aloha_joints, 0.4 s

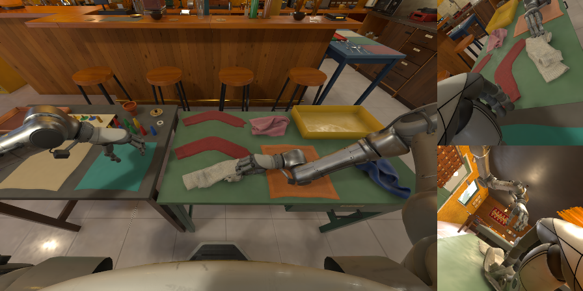R joints 71 59 -127 111 45 47 5, 452 -99 824, -2 71 -71, -2 71 71, 5, tips 17 43 133, 24 63 135, 6 65 136, -11 59 132. L joints 6 83 -9 134 93 -57 -16, 461 343 940, 0 0 -100, -50 87 0, 69, tips 12 -8 134, 25 -94 135, 7 -93 135, -11 -94 131. Torso joints 703. Base. Head 0 50. Camera 130 2 1397, 64 0 -77, 0 -100 0
[0.113, 1.443, -0.154, 2.336, 1.615, -1.000, -0.286, 0.67, 0.012, -0.008, 0.134, 0.025, -0.094, 0.135, 0.007, -0.093, 0.135, -0.011, -0.094, 0.131, 1.242, 1.038, -2.212, 1.933, 0.786, 0.818, 0.091, 0.05, 0.017, 0.043, 0.133, 0.024, 0.063, 0.135, 0.006, 0.065, 0.136, -0.011, 0.059, 0.132, 0.703, 0.000, 0.000, 0.000, -0.002, 0.871]

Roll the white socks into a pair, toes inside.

[0.113, 1.443, -0.153, 2.336, 1.615, -1.000, -0.286, 0.67, 0.011, -0.008, 0.134, 0.025, -0.094, 0.135, 0.007, -0.093, 0.135, -0.011, -0.095, 0.131, 1.249, 1.047, -2.207, 1.954, 0.789, 0.802, 0.090, 0.05, 0.016, 0.038, 0.133, 0.024, 0.064, 0.134, 0.006, 0.064, 0.135, -0.011, 0.065, 0.132, 0.703, 0.000, 0.000, 0.000, -0.001, 0.871]
